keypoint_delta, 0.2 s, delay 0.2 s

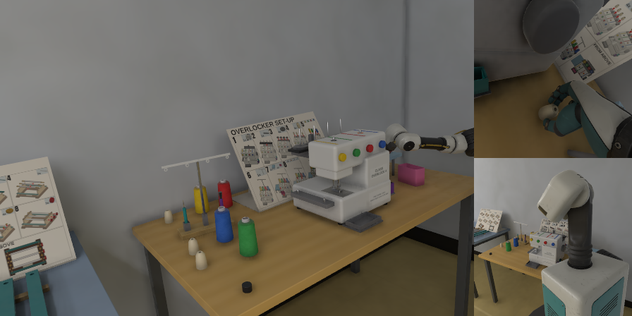R 528 525 1460, 0 100 0, -92 0 39, 34, tips 15 23 125, 24 72 125, 6 71 125, -10 41 66, -21 39 59. Base. Camera 1277, -3 25 97, 99 10 0

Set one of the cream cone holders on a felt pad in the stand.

R500503500486499506514499494t500509498i500495500m500495499r500500498l500501498 B500500500
